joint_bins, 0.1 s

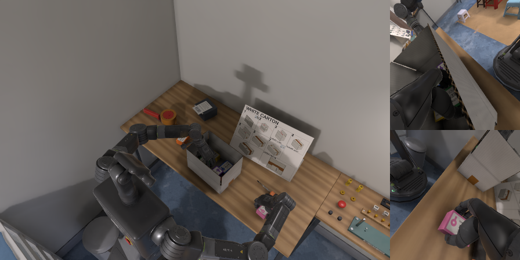R joints 54 44 -54 61 93 -80 -84, 507 -331 827, 0 -14 -99, 1 99 -14, 50, tips 16 13 124, 21 78 125, 4 78 125, -13 77 122, -27 76 109. L joints 65 30 -70 81 88 -72 -47, 486 85 882, 0 14 -99, 3 99 14, 66, tips 15 -6 124, 21 -87 126, 4 -87 125, -12 -88 122, -27 -86 110. Torso joints 328. Base. Camera -134 -522 2273, 42 45 -78, 70 -71 -3

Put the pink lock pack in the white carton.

128 128 128 128 128 128 128 93 128 128 129 128 128 128 128 128 128 128 128 128 128 127 128 134 126 131 128 131 122 132 200 128 130 128 128 126 128 128 126 128 128 126 128 128 127 128 128 128 128 128
